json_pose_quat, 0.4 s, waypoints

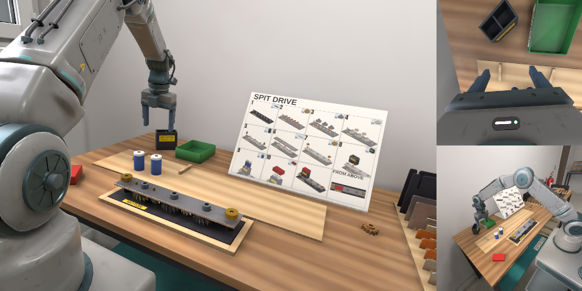R 653 248 974, 9 8 -99, 16 -99 -6, 87. Base. Camera -69 -311 1220, 87 38 -32, 43 -90 9
{"arm": {"position": [0.653, 0.248, 0.974], "rotation": [0.035, -0.995, -0.078, -0.050], "gripper": 0.087}, "base": [0.000, 0.000, 0.000]}

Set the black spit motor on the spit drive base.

{"arm": {"position": [0.717, 0.272, 0.975], "rotation": [0.032, -0.960, -0.269, -0.074], "gripper": 0.093}}
